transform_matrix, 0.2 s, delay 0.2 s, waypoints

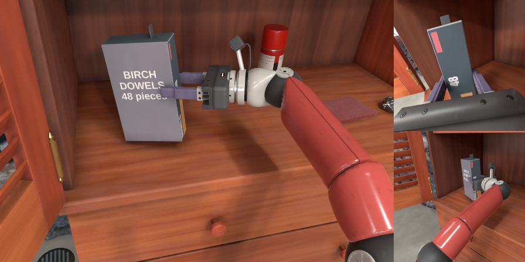R 685 79 146, 47 88 -9, 88 -47 0, 55. Camera 79 243 454, 78 -29 -56, -32 -95 4
matrix: 0.043 0.881 0.471 0.685 0.077 -0.473 0.878 0.079 0.996 -0.001 -0.088 0.146; gripper: 0.055

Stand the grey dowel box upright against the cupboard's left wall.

matrix: 0.087 0.712 0.696 0.694 0.088 -0.702 0.707 0.122 0.992 -0.001 -0.124 0.158; gripper: 0.046
